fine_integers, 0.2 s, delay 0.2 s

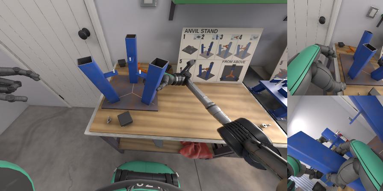R 457 -8 154, -87 49 11, 50 84 19, 44, tips 16 16 124, 23 75 125, 5 74 124, -10 43 56, -22 42 51. L 340 385 241, 26 -77 -58, -96 -25 -11, 72, tips 15 -4 124, 23 -90 125, 7 -90 126, -10 -40 66, -22 -39 59. Base. Head 4 42. Camera 154 5 453, 63 5 -78, 7 -100 -1
45719,-819,15405,-2368,-14720,-5771,4369,1554,1593,12422,2283,7477,12527,516,7447,12414,-986,4278,5555,-2204,4207,5062,33985,38497,24108,18751,-15381,10678,7156,1487,-367,12449,2342,-9041,12546,656,-9004,12557,-963,-4030,6566,-2152,-3933,5948,0,0,0,666,7258

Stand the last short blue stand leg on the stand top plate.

45625,-757,15472,-2373,-14719,-5768,4556,1547,1483,12424,2286,7577,12528,518,7547,12416,-994,4293,5534,-2155,4164,5117,33929,38525,24131,18747,-15384,10688,7170,1494,-399,12447,2419,-9049,12545,652,-9018,12558,-963,-4031,6578,-2104,-3903,5950,2,-1,1,666,7258
